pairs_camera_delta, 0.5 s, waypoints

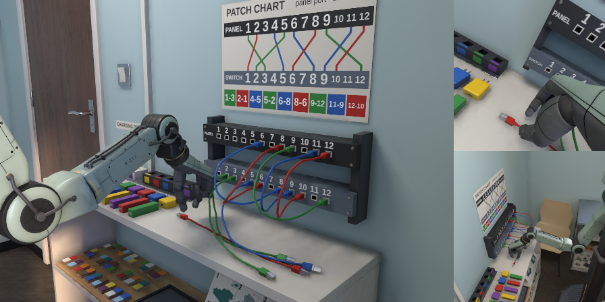R -101 145 1069, -10 95 30, 73 -14 67, 8, tips 19 36 149, 21 76 150, 8 52 90, -13 48 80. Base. Camera 411, 0 -98 -20

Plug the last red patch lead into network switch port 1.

position x=-6 y=+7 z=+8 rotation rx=+0.0 ry=+0.2 rz=-0.1 grip=+2 thumb thumb_x=+0 thumb_y=-2 thumb_z=+0 index index_x=+0 index_y=+2 index_z=+0 middle middle_x=+0 middle_y=+0 middle_z=+0 ring ring_x=+0 ring_y=+0 ring_z=+0
